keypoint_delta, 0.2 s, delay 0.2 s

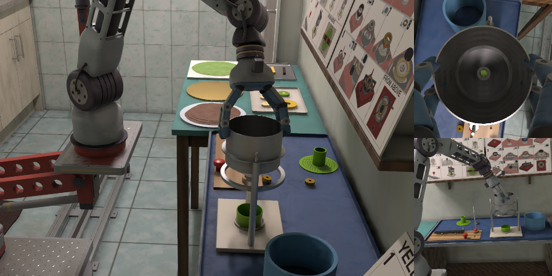R 107 428 959, 6 87 -49, -99 0 -13, 109, tips 18 -63 148, 18 62 148, -18 63 148, -18 -62 148. Camera 675, 1 42 91, 100 -2 0

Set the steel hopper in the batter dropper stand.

R500511500486499498515499502t500515502i500476502m500475502r500525502
